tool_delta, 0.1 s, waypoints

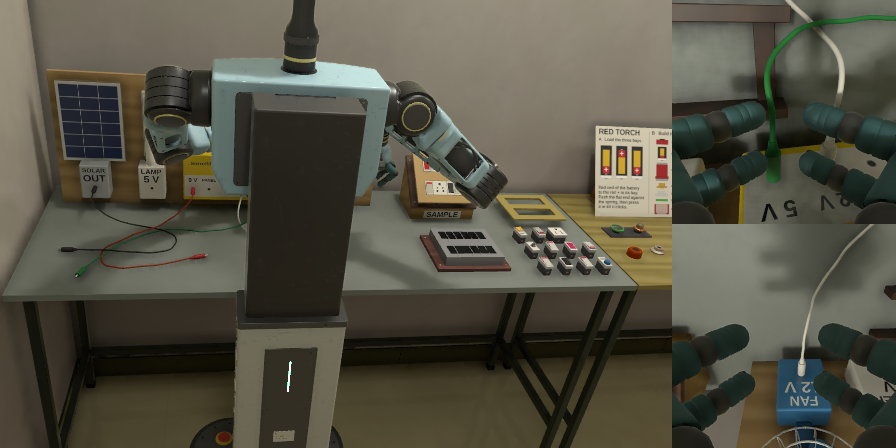R 160 698 1472, -2 99 16, -99 1 -16, 39, tips 19 -28 112, 19 28 112, -19 28 112, -19 -28 112. L -149 799 1524, -17 98 -4, -97 -17 -17, 20, tips 19 18 109, 19 -18 109, -19 -18 109, -19 18 109. Base. Camera 874, 5 49 87, 99 -10 0

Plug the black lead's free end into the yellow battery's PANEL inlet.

R500501500500500500501t500500500i500501500m500500500r500500500 L523551498508489491502t500503500i500497500m500497500r500503500 B501500500
